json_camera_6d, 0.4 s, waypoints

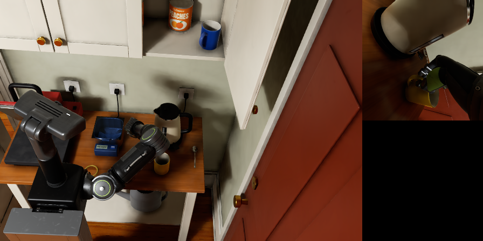R -121 151 1669, 6 86 50, 91 -25 32, 13, tips 16 33 113, 25 61 112, 6 64 114, -12 46 64, -26 44 58. Camera 1444, 8 -66 -75
{"arm": {"position": [-0.121, 0.151, 1.669], "rotation": [-0.401, -0.439, 0.804, 0.914, -0.254, 0.318], "gripper": 0.013, "thumb": [0.016, 0.033, 0.113], "index": [0.025, 0.061, 0.112], "middle": [0.006, 0.064, 0.114], "ring": [-0.012, 0.046, 0.064], "little": [-0.026, 0.044, 0.058]}}

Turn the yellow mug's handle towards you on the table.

{"arm": {"position": [-0.137, 0.158, 1.662], "rotation": [-0.619, -0.350, 0.703, 0.772, -0.434, 0.464], "gripper": 0.009, "thumb": [0.016, 0.037, 0.114], "index": [0.026, 0.064, 0.113], "middle": [0.007, 0.063, 0.114], "ring": [-0.012, 0.046, 0.064], "little": [-0.026, 0.044, 0.058]}}
